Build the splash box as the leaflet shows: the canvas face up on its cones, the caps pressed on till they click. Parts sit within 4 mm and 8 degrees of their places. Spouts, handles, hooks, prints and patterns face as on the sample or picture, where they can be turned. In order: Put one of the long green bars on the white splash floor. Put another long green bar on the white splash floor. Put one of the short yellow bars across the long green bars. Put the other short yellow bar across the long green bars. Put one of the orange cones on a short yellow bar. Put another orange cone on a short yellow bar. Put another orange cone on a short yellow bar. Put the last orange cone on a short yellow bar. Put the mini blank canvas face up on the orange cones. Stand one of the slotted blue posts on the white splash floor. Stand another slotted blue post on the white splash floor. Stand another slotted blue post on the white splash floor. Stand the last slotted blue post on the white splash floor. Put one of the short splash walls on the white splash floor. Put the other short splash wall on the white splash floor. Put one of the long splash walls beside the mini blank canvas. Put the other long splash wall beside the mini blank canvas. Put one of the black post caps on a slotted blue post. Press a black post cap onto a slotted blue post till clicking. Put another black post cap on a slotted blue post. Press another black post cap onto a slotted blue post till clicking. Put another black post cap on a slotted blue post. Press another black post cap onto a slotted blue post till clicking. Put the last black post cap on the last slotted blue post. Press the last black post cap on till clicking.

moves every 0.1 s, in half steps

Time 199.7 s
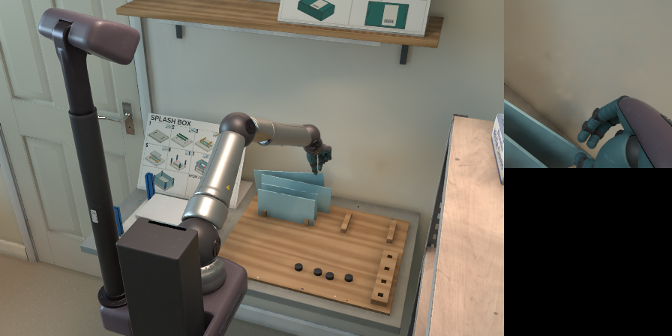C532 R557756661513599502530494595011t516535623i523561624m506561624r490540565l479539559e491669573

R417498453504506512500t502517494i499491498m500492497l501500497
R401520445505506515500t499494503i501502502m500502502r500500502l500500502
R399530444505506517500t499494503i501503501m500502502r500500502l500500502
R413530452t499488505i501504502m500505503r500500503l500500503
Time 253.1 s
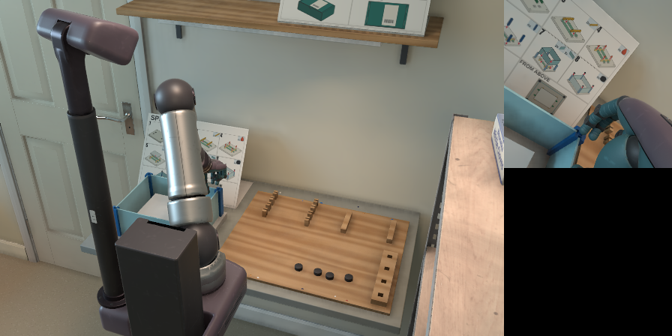C532 R468756633504600507540492591038t515520624i524573626m507573625r490540566l479539559e455636550

R611540406495498502500e602486494
R611540406495496502500
R613540405
R614540403497496501500
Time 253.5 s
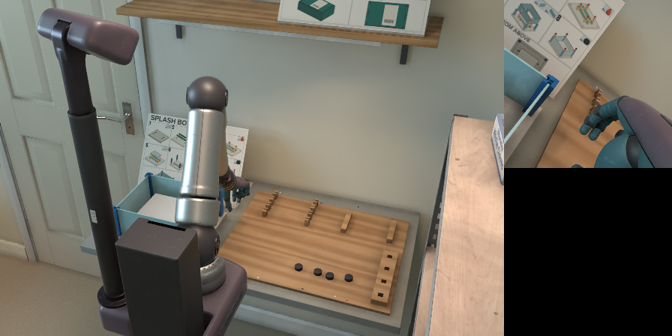C532 R485763619503600505539495592038t515520624i524573626m507573625r490540566l479539559e475634549

R616540404497496503500e642512471
R613540405497496503500e644518461
R610540408497496503500e654528445
R607540411e665538426
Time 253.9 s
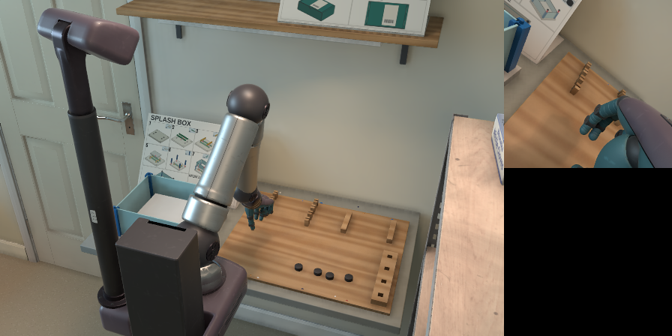C532 R503770603502600503537497593038t515520624i524573626m507573625r490540566l479539559e500637543

R606538413497498501500e672552401
R608538414497498501500e674566372
R611540410e664578347
R608542414499498502500e638584342
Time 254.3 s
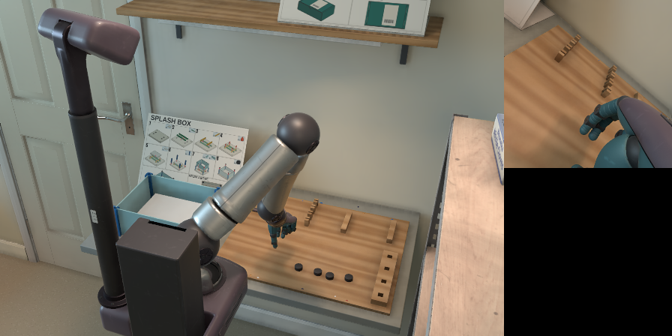C532 R523778587501600501536499593038t515520624i524573626m507573625r490540566l479539559e528647524

R598542418e605582351
R579538435e574572378
R556534452500500500500e550560410
R534524470e529542443
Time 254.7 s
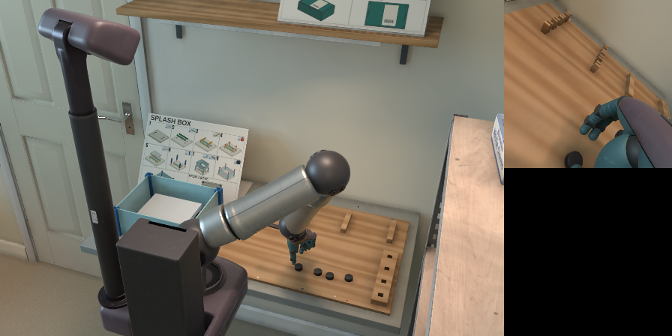C532 R535783577500600501535499594038t515520624i524573626m507573625r490540566l479539559e543659502

Re515524469
hold
hold
R499500497
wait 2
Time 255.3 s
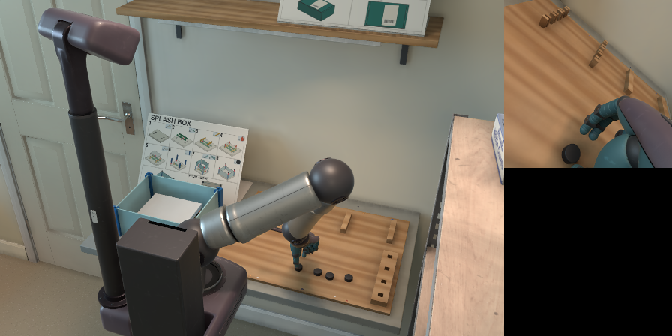C532 R538785575500600501535499594038t515520624i524573626m507573625r490540566l479539559e545662498

hold
R496500499
R496500501
hold
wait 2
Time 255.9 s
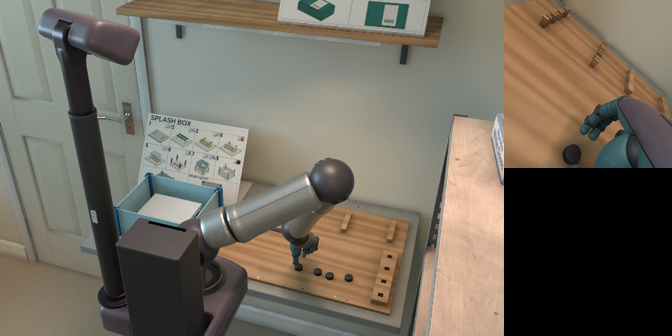C532 R537785576500600501535499594038t515520624i524573626m507573625r490540566l479539559e545662499

R498512499e510518495
R498524499e519538490
R499534497498498499500e526554482
R499536497e525558479
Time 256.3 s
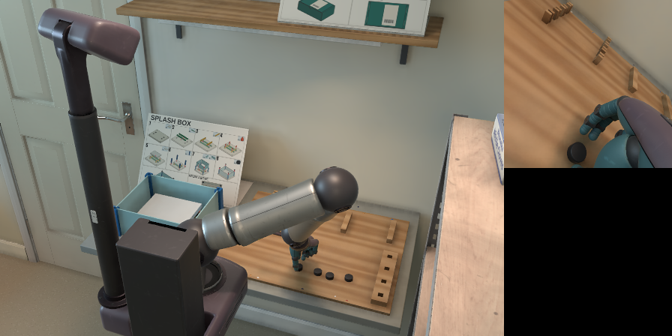C532 R537789576500600500535500594038t515520624i524573626m507573625r490540566l479539559e548667497

hold
R498512499500500500500
R498502499
Rt500507500i500493500m500494500
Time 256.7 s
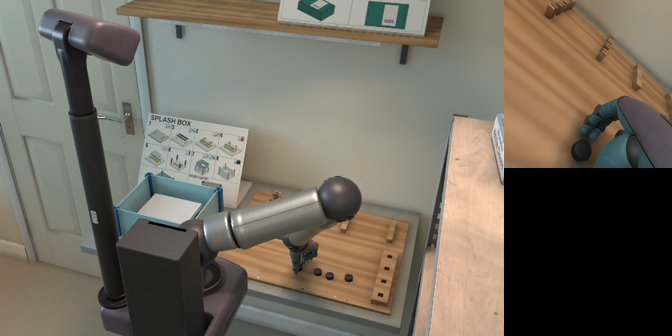C532 R537792575500600500535500594038t515520625i524573626m507573625r490540566l479539559e550672496

Rt500513500i500487500m500488500
R498500499t500513500m500488500e503510491
Rt500504499i500497499m499498499e504512489
Rt501508497i499497498m499498498r500501498l500501498
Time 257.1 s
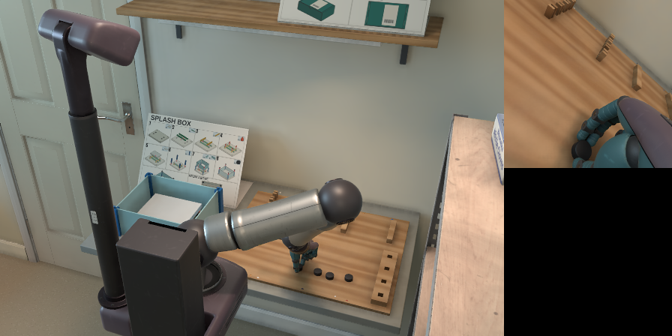C532 R537792575500600500535500594021t515528625i524564626m506565625r490540566l479539559e550673495

Rt501513496i499495498m499496498r500500497l501500497
Ri499494498m500495498l501500497
Ri499493498m500494498r500500497l501500497
Rr500500497
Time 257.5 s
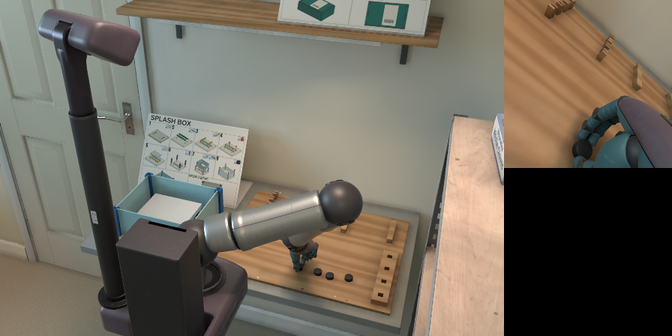C532 R537792576500600500535500594019t515530624i524563625m506565625r490540562l479539556e550674494

Rr500500497l500500498
Rt501512497r500500497l500500498
hold
Rr500501497l500501498
R499490497
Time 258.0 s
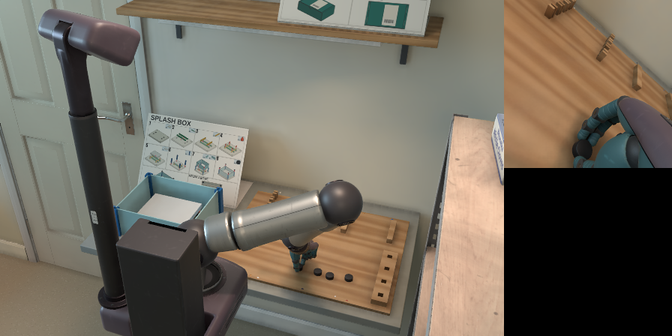C532 R537792576500600500535500594019t515530624i524563625m506565625r490540558l479540553e550674494

R498472499e493480489
R492444504e485460482
R482416508500498500500r499501499l500501499e471432487
R464396523500496500500e454404511
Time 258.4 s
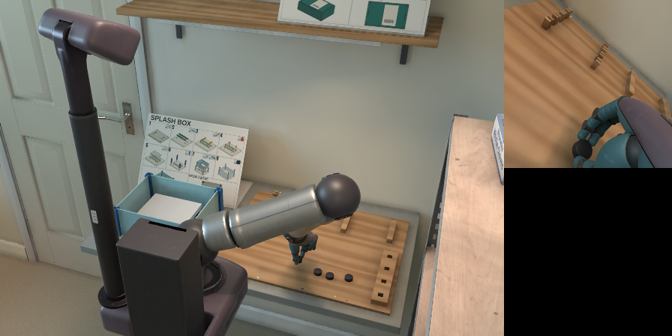C532 R537785576500600500535500594019t515530624i524563625m506565625r490541557l479540552e548668492

R439390540500494500500e436388541
R413398558500492500500r500502499l500501499e431392567
R393412572500492500500e431410586
R378430584500490500500e439434597
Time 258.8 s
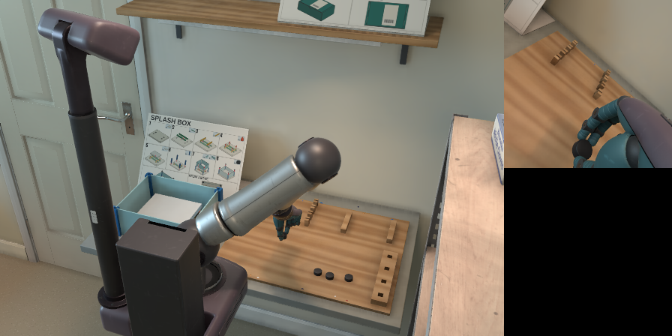C532 R522766586500600500530500595019t515530624i524563625m506565625r490543556l478542551e537650501

R370448589500490500500e445456605
R365462591500490500500e442470613
R362470593500490500500e443484616
R362474593500490500500e445494612
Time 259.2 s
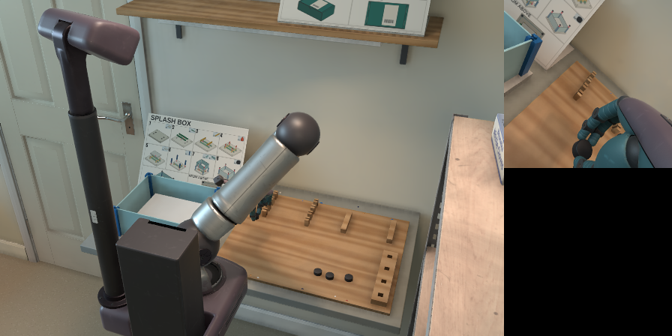C532 R500760602501600499525501597019t515530624i524563625m506565625r490543556l478542550e528644520

R362478593502488501500e446506608
R362478593502488501500e445514604
R362478593503488499500e444520603
R362478593501488498500e442526600
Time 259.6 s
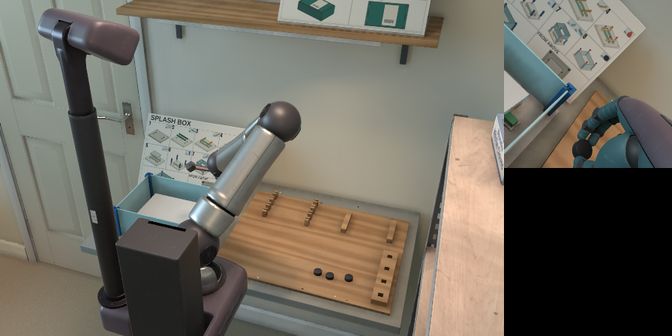C532 R480757617501600500519500598019t515530624i524563625m506565625r490543556l478542550e518646538

R363478591500488500500e439532597
R363478591500488500500e437536592
R363478591502488501500e429540589
R362478593502488501500e426546586
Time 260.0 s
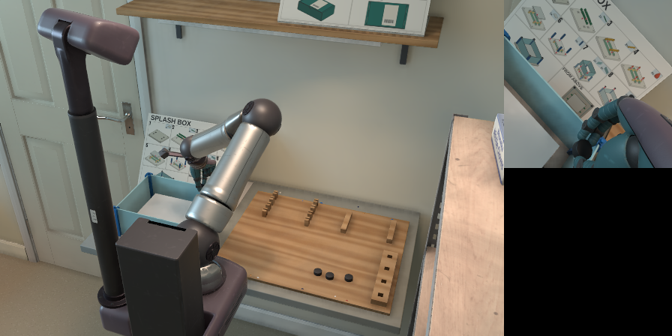C532 R457753633501600500512500599019t515530624i524563625m506565625r490543556l478542550e508651553

R364478593502490501500e421550584
R365478591500490500500e416556580
R365480591500490500500e407560575
R365488591502490501500e399568572
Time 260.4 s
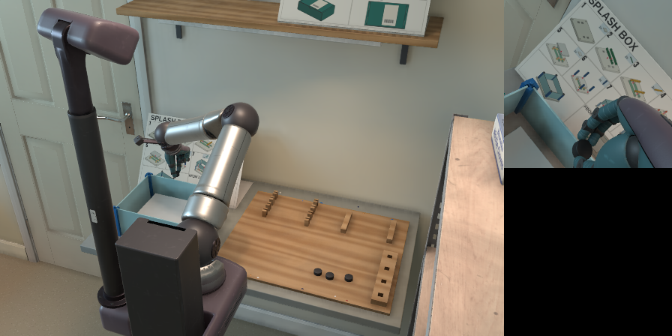C532 R431750651501600499505501600019t515530624i524563625m506565625r490543556l478542550e494660567

R367494592502492501500e389576566
R376508585502492501500e387582559
R391524573502494501500e391582548
R418538555e413576534
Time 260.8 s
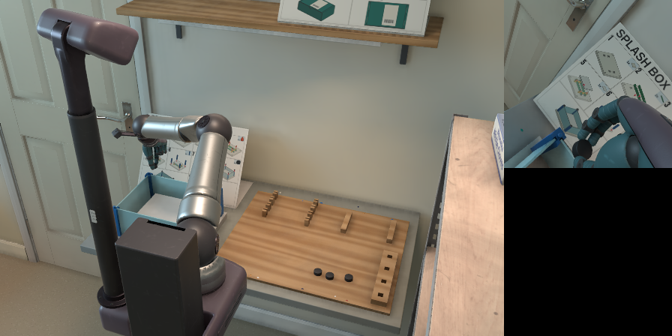C532 R410752665501600499501501600019t515530624i524563625m506565625r490543556l478542550e476673577

R449546535503498499500
R476540519
hold
hold
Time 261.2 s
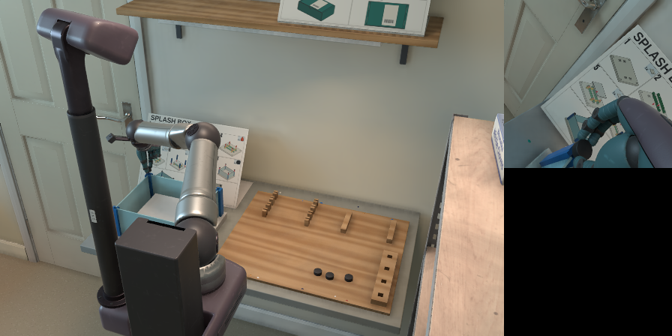C532 R405758669502600500500500600019t515530624i524563625m506565625r490543556l478542550e468681580

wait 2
R501498496
hold
R501500496
R502504494502498501500
R502506494
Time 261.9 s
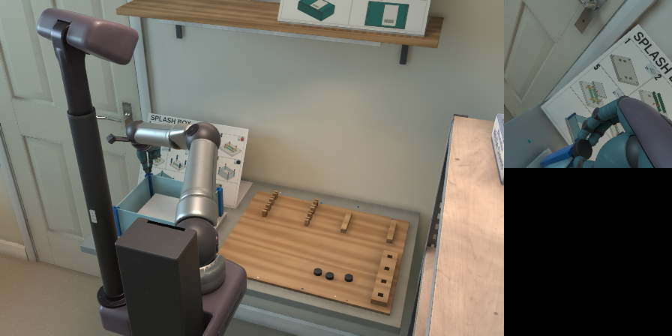C532 R405758669502600500500500600019t515530624i524563625m506565625r490543556l478542550e468681580

R502506494
R501504496
R503504499
R501502498
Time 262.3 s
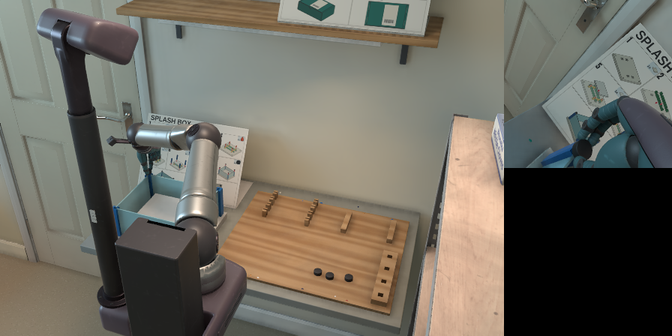C532 R405760668501600501499499600019t515530624i524563625m506565625r490543556l478542550e468681580

R499500496
R500500494t500512496
R502500494
R503502497
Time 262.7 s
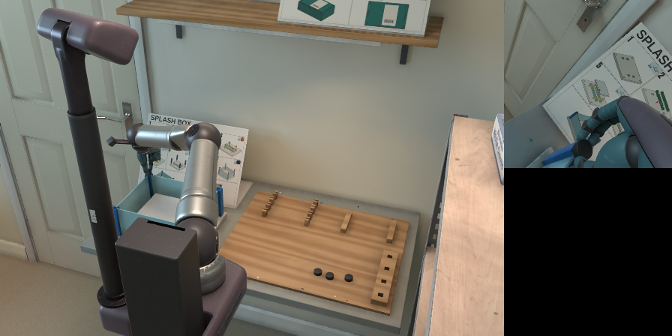C532 R405760668502600501499499600019t514530624i524563625m506565625r490543556l478542550e468681580

R503504499
hold
R501502498
hold
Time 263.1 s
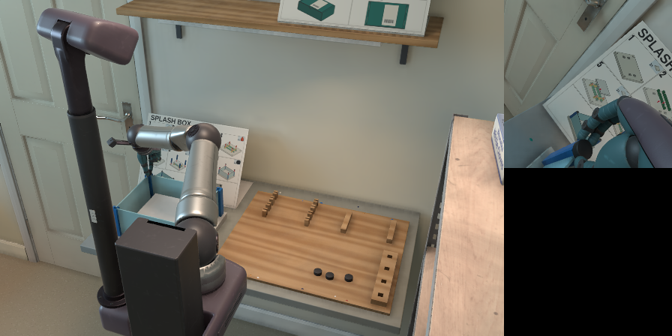C532 R405761668502600501499499600019t514530624i524563625m506565625r490543556l478542550e468682581

hold
hold
hold
R503498497
hold
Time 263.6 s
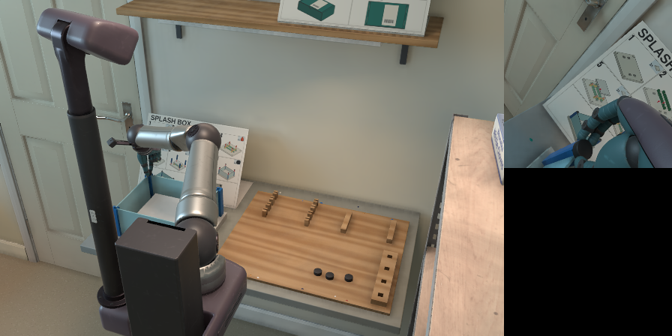C532 R405761668502600501499499600019t514530624i524563625m506565625r490543556l478542550e468682581

hold
R503498497
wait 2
Rt501506499i499496499m500497499
Rt499500500i500499500m500499500
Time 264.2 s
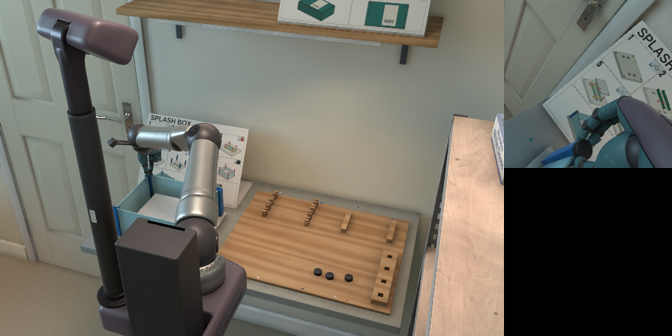C532 R405761668501600501499499600019t514530624i524563625m506565625r490543556l478542550e468682581

Rt500498500i500502500m500502500
R501498496t500498500i500503500m500503500
hold
Rt500499500
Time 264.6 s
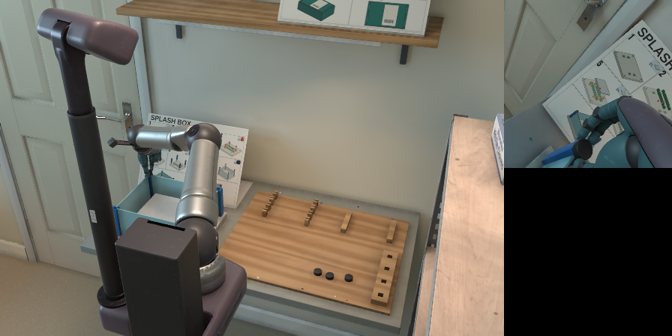C532 R405761668502600501499499600024t514528624i524566625m506568625r490543556l478542550e468682581

Ri500502500r500498502l500499502
Rt501498500r500499504l500499503
R501492496r500497504l501498506
R501484496r500499506l501499503
R501478496t501504500i500495500m500495500r500499507l501498506
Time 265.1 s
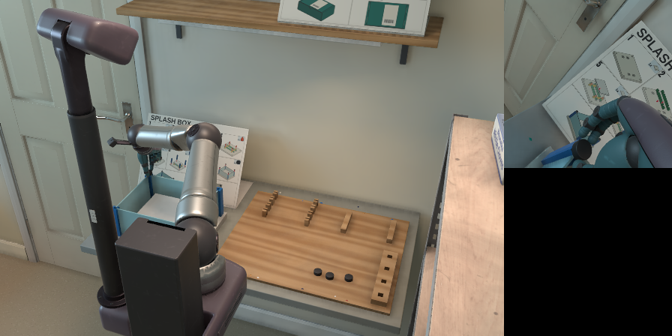C532 R405760668502600501499499600027t514526624i524568625m506568625r490540561l478540555e468681580

R503476497499500504500
R503480497i500495500m500495500
Rt500503500i500495500m500495500
Rt500503500i500495500m500495500
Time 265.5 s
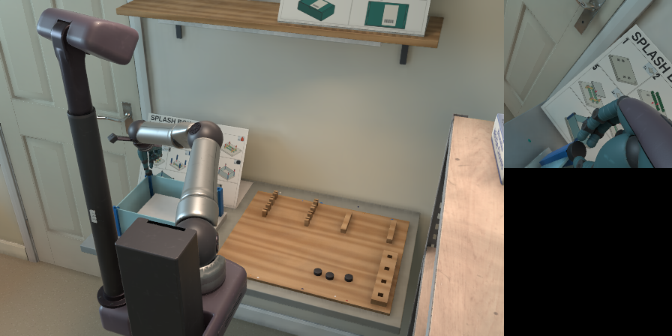C532 R406757668500600500499500600017t515530624i524562625m506562625r490540566l479539560e469680580

Ri500495500m500495500
R501498498t500503500i500495500m500495500
R501500498t500503500i500495500m500495500
R501502496t500504500i500494500m500495500
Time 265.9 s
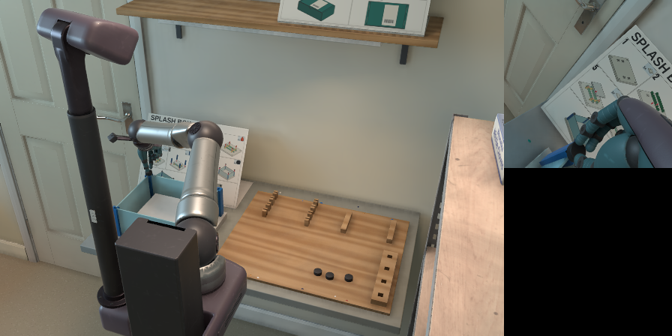C532 R406757668500600500499500600007t515534624i524556626m506555625r490540566l479539560e469680580

R501506496t500504500i500495500m500495500
R501512496t500504501
R501520496t500504501
R503524497t500505500
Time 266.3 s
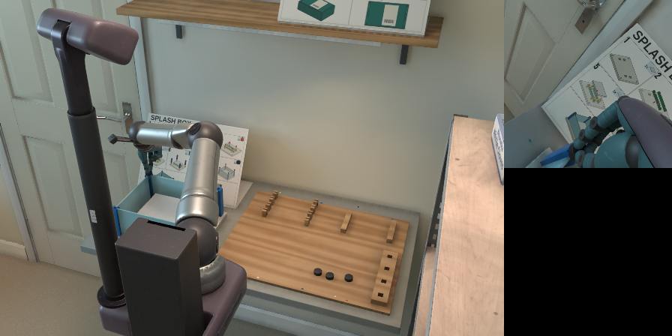C532 R406758668500600501499499600000t515538625i524550626m506550625r490540566l479539560e469680580

R504534495t500505498i499498499m500498499
R504542495t500509497i499496499m500496499r500500499l500501499e500528506
R505548493r500500498l500501498
R505548493i499496499
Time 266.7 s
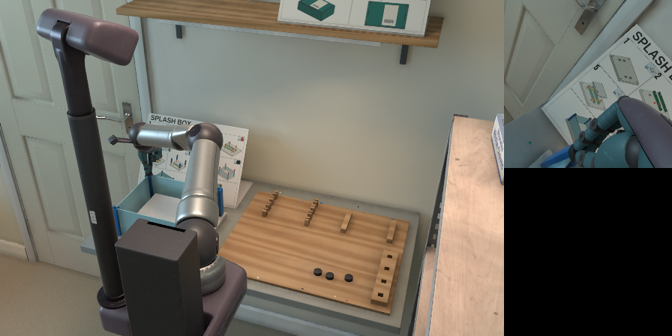C532 R405759669499600502499498600000t515538625i524549625m506548624r490540565l479539559e469681581

R505548493r500500498
hold
hold
R505542493
R504532495
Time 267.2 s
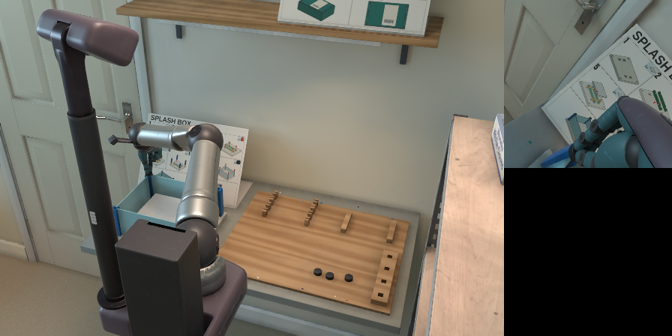C532 R405759669499600502499498600000t515538625i524549625m506548624r490540564l479540558e469682581

R504522495
R504514495
R502510494
hold
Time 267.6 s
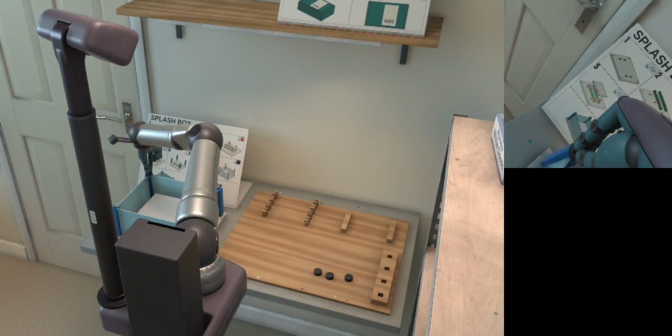C532 R405759669500600501499499600000t515539625i523548625m506548625r490540564l479540558e469681580

Rl500500499
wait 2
R504502495t501506498i500499500m500501500
R501492496t500498499i501508501m500509501r500500501l501500501
R501476496t500489500i501515502m501516501r500500502l500500502
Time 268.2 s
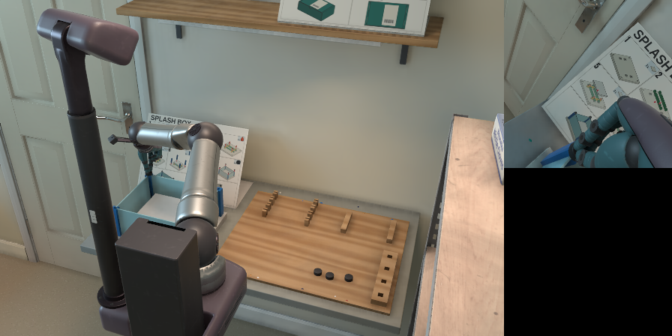C532 R406759668500600500499500600000t515539624i524550626m506552625r490540564l479540557e469681580

R505458493t500485500i501520501m501520501l500499502
R521442484500502500500i500516500m500514500r500500502l500500502
R541440470t500499500i500503499m499501500e545452482
R571452451500504500500t500494500i499507499m499506500e573442473
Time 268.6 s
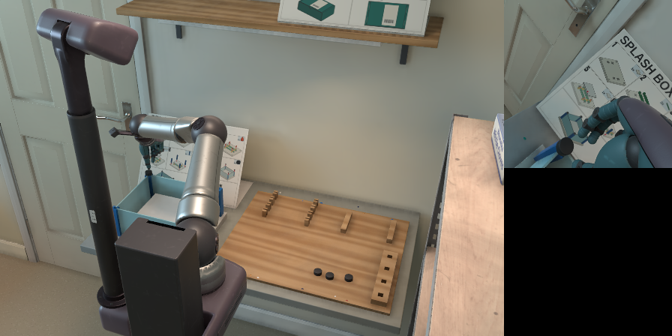C532 R409750666500600500500500600025t515527625i524566626m506567626r490540566l478539560e472675578

R599468434500504500500e595434462
R620486420500506500500e606432449
R630500411500508500500t500497500e607434441
R634512406500508500500e600440434
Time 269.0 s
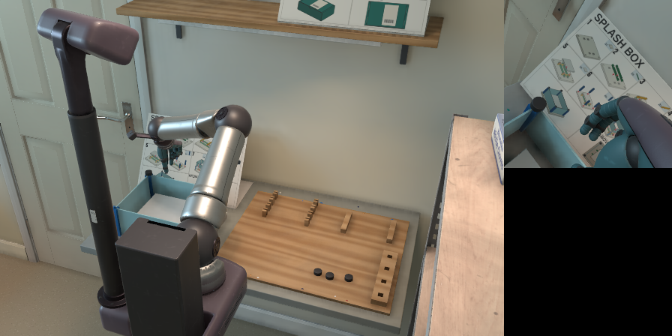C532 R429748653500600501504499600037t515521624i523573626m506573626r490540566l478539560e489663571

R637520405498510499500e594446430
R637526405497510501500e586452427
R637528405497510501500e580456425
R636528407498510499500e575460423
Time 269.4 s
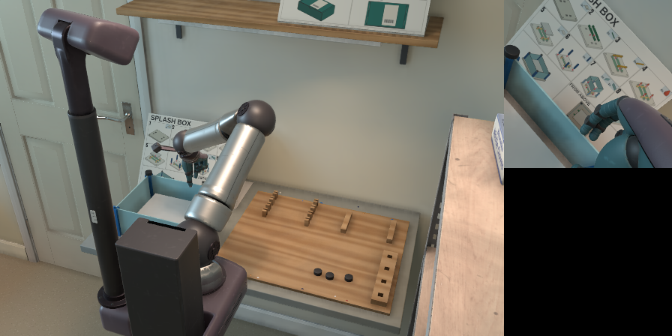C532 R452752637500600501510499600038t515520624i523573626m506573626r490540566l478539560e504654558

R636528407498510499500e572466420
R636528407500510500500e566470418
R636526407500510500500e563474414
R636526407500512500500e562480412
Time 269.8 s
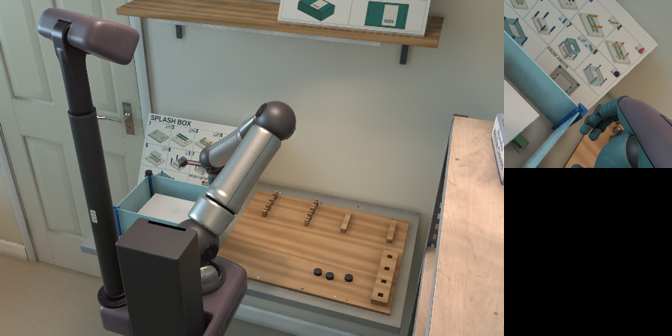C532 R472756624500600501515499599038t515520624i523573626m506573626r490540566l478539560e516649544

R634528406498512499500e561486409
R634528406498512499500
R634528406500510500500
R634528406500510500500
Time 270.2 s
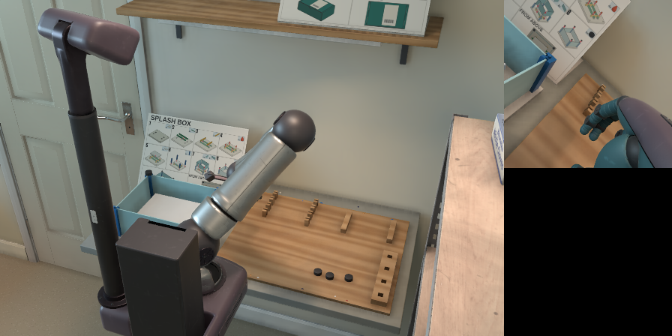C532 R497761607500600501522499598038t515520624i523573626m506573626r490540566l478539560e526647528

R634528406500510500500
R634528406500510500500
R633528408500510500500
R633530408500510500500
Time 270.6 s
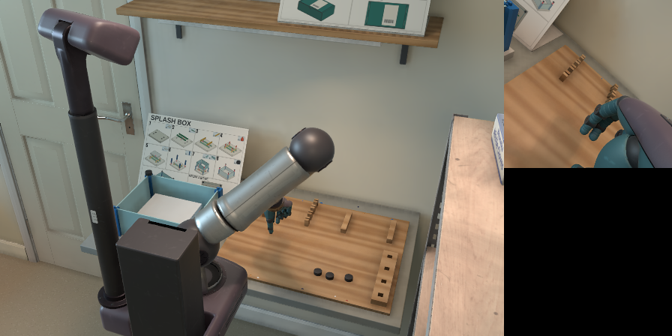C532 R520766592500600501528499596038t515520624i523573626m506573626r490540566l478539560e535649510

R633534408498510499500
R633540410498510499500e525526413
R625548413500508500500e527538418
R611560423500506500500e535558421
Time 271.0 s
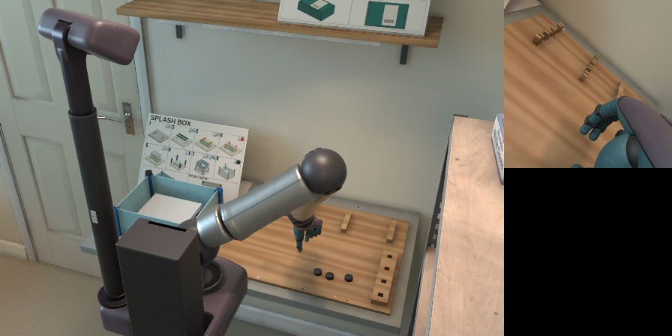C532 R542773577500600500533500595038t515520624i523573626m506573626r490540566l478539560e540653494

R590568435500506500500
R561566456
R535556474e532572458
R515536488
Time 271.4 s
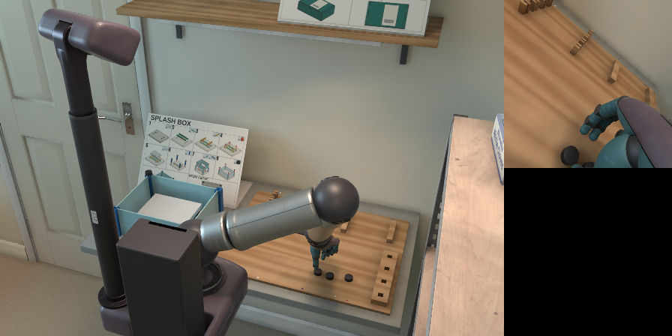C532 R552784570499600500535500594038t515520624i523573626m506573626r490540566l478539560e546665485

hold
hold
hold
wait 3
R496498501
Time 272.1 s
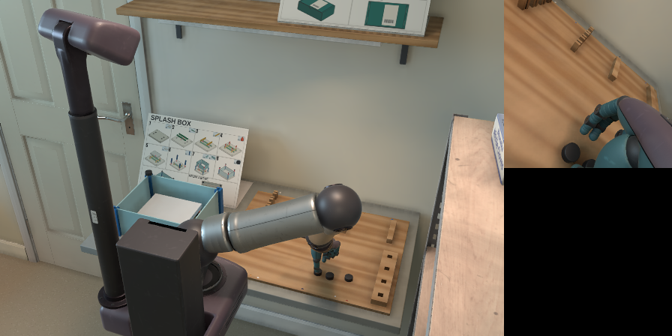C532 R553785570500600500535500594038t515520624i523573626m506573626r490540566l478539560e547669483

hold
hold
hold
R496512501
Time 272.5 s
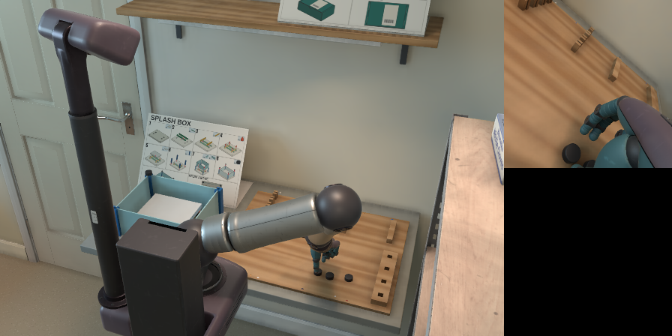C532 R552785570500600500535500594038t515520624i523573626m506573626r490540566l478539560e547669483

R496526501501500498500
R496536501
R496536499
R498526499
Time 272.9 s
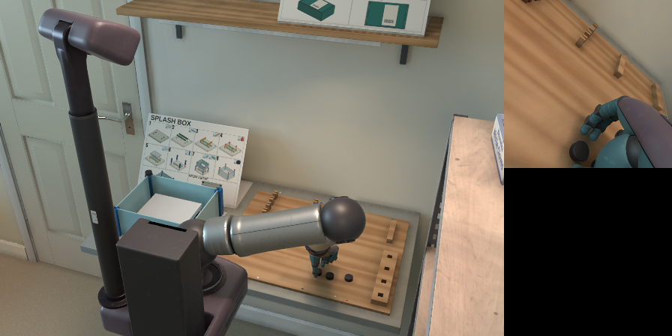C532 R552791570500600500535500594038t515520624i523573626m506573626r490540566l478539560e550676481

hold
hold
Rt500507500i500494500m500494500
Rt500513500i500488500m500487500
